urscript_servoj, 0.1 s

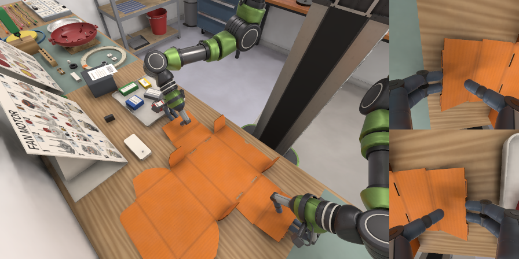R joints 15 6 85 47 -102 80, 489 -232 825, 0 14 -99, 0 -99 -14, 34, tips 0 -25 129, 12 26 131, -12 26 131. L joints 17 6 85 47 -103 80, 488 243 825, 0 -13 -99, 1 -99 13, 34, tips 0 25 130, 12 -26 131, -12 -26 131. Torso joints 692. Base. Camera 751 143 1391, -41 -43 -80, -74 68 1
servoj([0.2682, 0.1105, 1.4869, 0.8221, -1.7883, 1.4039]) # right
rq_move(185) # right
set_thumb([0.000, -0.025, 0.129]) # right
set_index([0.012, 0.026, 0.131]) # right
set_middle([-0.012, 0.026, 0.131]) # right
servoj([0.2940, 0.1111, 1.4869, 0.8171, -1.7976, 1.3900]) # left
rq_move(185) # left
set_thumb([0.000, 0.025, 0.130]) # left
set_index([0.012, -0.026, 0.131]) # left
set_middle([-0.012, -0.026, 0.131]) # left
set_torso([0.692])
set_base([0.000, 0.000, 0.0000])

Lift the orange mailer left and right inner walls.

servoj([0.2343, 0.0961, 1.5953, 0.8436, -1.8280, 1.5001]) # right
rq_move(189) # right
set_thumb([0.000, -0.025, 0.130]) # right
set_index([0.012, 0.024, 0.131]) # right
set_middle([-0.012, 0.024, 0.131]) # right
servoj([0.2612, 0.0968, 1.5951, 0.8398, -1.8381, 1.4843]) # left
rq_move(189) # left
set_thumb([0.000, 0.026, 0.129]) # left
set_index([0.012, -0.025, 0.131]) # left
set_middle([-0.012, -0.024, 0.131]) # left
set_base([0.000, 0.000, 0.0002])
